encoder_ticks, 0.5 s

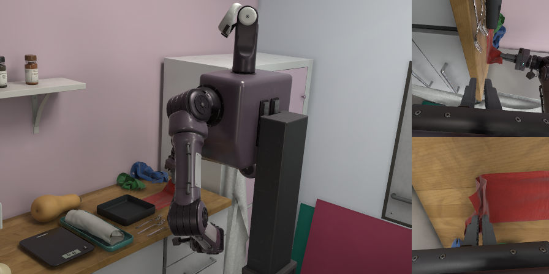R joints 10 4 -10 87 25 -84 -15, 541 -242 957, 21 -11 -97, 2 99 -11, 6. L joints -26 25 -60 89 31 24 -82, 251 -26 912, 80 -57 -21, 17 -12 98, 14. Torso joints 932. Base. Camera -739 1156 1708, 60 -75 -27, -77 -64 6
2161,2099,1935,3034,2327,1092,1883,6,1755,2332,1367,3058,2405,2316,1113,14,932,0,0,2048

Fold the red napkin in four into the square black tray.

2190,2154,1783,3034,2389,1073,1964,5,1755,2332,1366,3058,2405,2316,1113,14,932,0,0,2048
